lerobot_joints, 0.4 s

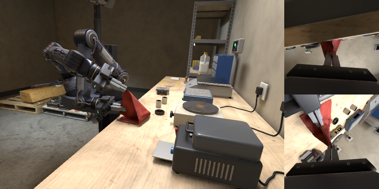R joints -36 77 29 38 16 60 -30, 414 395 158, -36 79 -49, -78 3 62, 2. L joints -25 57 -28 118 -81 88 154, 382 386 54, 0 100 0, -97 0 25, 4. Torso joints 497. Camera 1036 672 321, -92 -28 -27, -30 95 3
{"right_j1.pos": -36.3, "right_j2.pos": 76.7, "right_j3.pos": 29.3, "right_j4.pos": 38.3, "right_j5.pos": 15.9, "right_j6.pos": 59.8, "right_j7.pos": -30.3, "right_grip.pos": 2, "left_j1.pos": -24.8, "left_j2.pos": 57.1, "left_j3.pos": -28.1, "left_j4.pos": 118.0, "left_j5.pos": -81.3, "left_j6.pos": 88.3, "left_j7.pos": 154.1, "left_grip.pos": 4, "t1.pos": 496.9}

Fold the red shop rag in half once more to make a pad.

{"right_j1.pos": -35.7, "right_j2.pos": 75.9, "right_j3.pos": 30.1, "right_j4.pos": 40.3, "right_j5.pos": 16.8, "right_j6.pos": 57.4, "right_j7.pos": -30.6, "right_grip.pos": 0, "left_j1.pos": -24.7, "left_j2.pos": 55.1, "left_j3.pos": -26.8, "left_j4.pos": 122.3, "left_j5.pos": -83.2, "left_j6.pos": 85.1, "left_j7.pos": 151.2, "left_grip.pos": 6, "t1.pos": 496.9}
